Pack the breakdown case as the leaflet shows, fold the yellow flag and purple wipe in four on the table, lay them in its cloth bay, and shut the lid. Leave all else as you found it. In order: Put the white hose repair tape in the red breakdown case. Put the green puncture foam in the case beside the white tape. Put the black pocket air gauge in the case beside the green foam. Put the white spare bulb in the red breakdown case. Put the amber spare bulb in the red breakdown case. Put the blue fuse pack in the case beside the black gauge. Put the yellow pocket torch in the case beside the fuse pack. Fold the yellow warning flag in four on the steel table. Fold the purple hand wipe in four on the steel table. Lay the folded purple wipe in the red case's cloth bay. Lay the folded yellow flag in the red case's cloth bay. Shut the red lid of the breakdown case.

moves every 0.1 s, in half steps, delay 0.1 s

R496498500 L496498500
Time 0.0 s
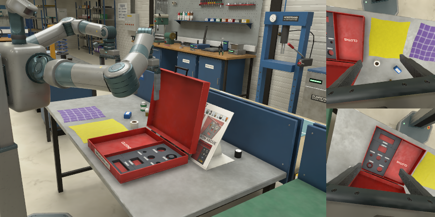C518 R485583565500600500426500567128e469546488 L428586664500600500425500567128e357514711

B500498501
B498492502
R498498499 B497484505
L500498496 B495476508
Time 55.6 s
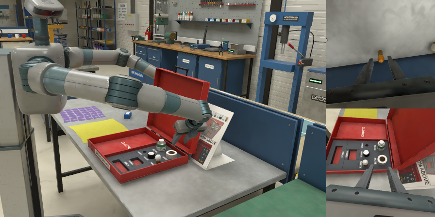C518 R525631549475575561592500538047e474551464 L535656709532593520446500584049e436560715

hold
L498500499500500500497
hold
L498496499500500500497
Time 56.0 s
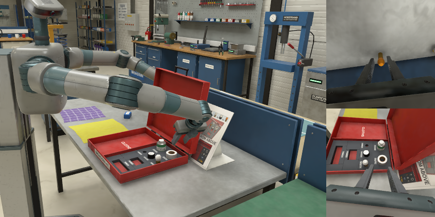C518 R525631549475575561592500538047e474551464 L535659709531593520446500584043e437562714

hold
L497498501500500500497
hold
L498498499500500500497
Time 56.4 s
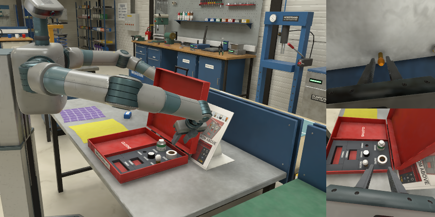C518 R524631549475575561592500538047e474551464 L535658709531593520446500584037e437562714

hold
L498498499500500500497
hold
L497498501500500500497
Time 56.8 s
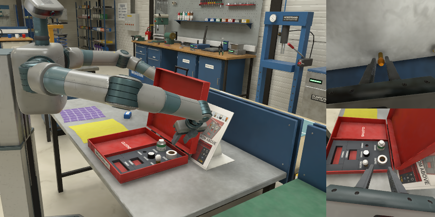C518 R524631549475575561592500538047e474551464 L535659709531593520446500584031e437562714

hold
L497496501500500500497
hold
L498496499500500500497
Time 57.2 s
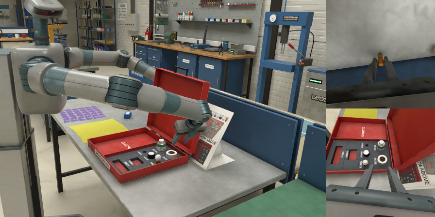C518 R524631549475575561592500538047e474551464 L535659709531593520446500584025e437562714

hold
L498498499501500498497
hold
hold
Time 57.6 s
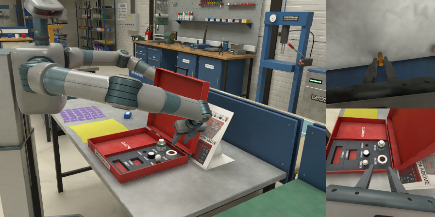C518 R524631549475575561592500538047e474551464 L535658709531593520446500584023e437562714

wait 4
L497498498
hold
hold
L497498498
hold
hold
hold
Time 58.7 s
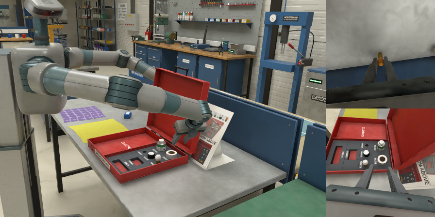C518 R524631549475575561592500538047e474551464 L535658708532593520446500584023e437562714

L498454499
L496408500
L484372499
L460372496498506503500e464430532
L420396488494526513500e445440546
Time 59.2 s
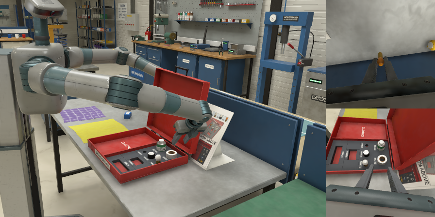C518 R525631549475575561592500538047e474551464 L534647708532593521446500584023e435556717

L383428484493546522500e425452557
L350460479492560528500e411472563
L333480476493566531500e409482559
L327492467492568532500e411492553
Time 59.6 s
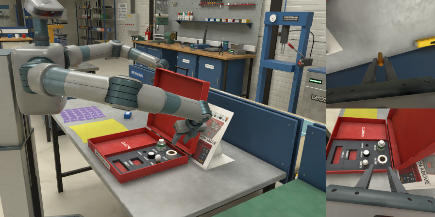C518 R524631549475575561592500538047e474552463 L519633706527596512464498593023e422547726

L328496454492564532500e425496541
L336498438492548528500e439496530
L345498420494530525500
L360498399498516522500
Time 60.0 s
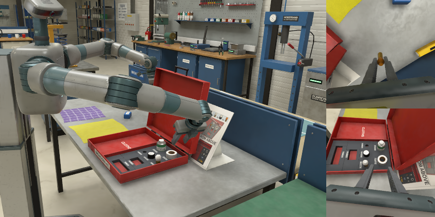C518 R524631549475575561592500538047e474551464 L491632700513599501499499600023e407545734

L376500382499510521500
L402500363502512520500
L425502352502516520500e587486455
L453502341503518521500e623482431
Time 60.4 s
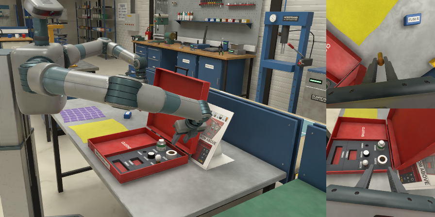C518 R524631549475575561592500538047e474551464 L471632682502600500507500600023e406544735

L474502338502520523500e641484411
L488500334503520521500e650490391
L495500334503520521500e647494377
L500500335502520520500e640500366
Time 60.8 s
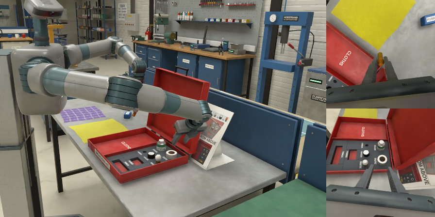C518 R525632549475575560592500538047e474552464 L465632656490600503518499598023e427541722

L506500336501522517500
L520500336492528497500
L536502334483536475500
L549502335472542454500e551512421
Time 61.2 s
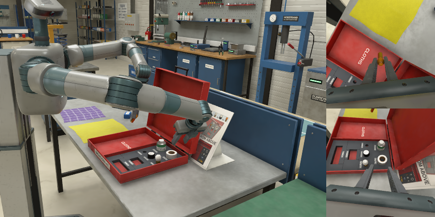C518 R525631549475575561592500538047e474551464 L467632628482598506531500595023e449541700

L558500336467544444500
L561506342463546439500
L559518353462546441500
L547536383470536453500
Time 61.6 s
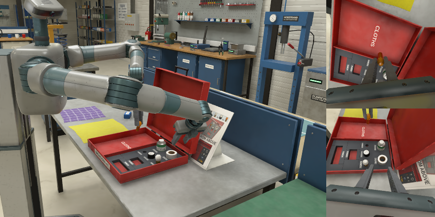C518 R524631549475575561592500538047e474551464 L476633601509599491554502584023e457544688

L533554417480524468500
L519570451
L509576475
L502558489
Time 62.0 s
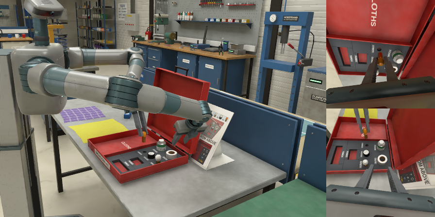C518 R525631549475575561592500538047e474551464 L483641584526593476567500574023e460555682

hold
hold
L499500502498500499500
hold
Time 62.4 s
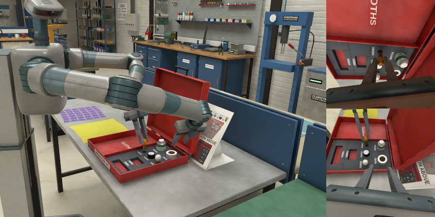C518 R525631549475575561592500538047e474551464 L483649583527593475568500574023e460561681

hold
L498500503
L498506503
L497510501
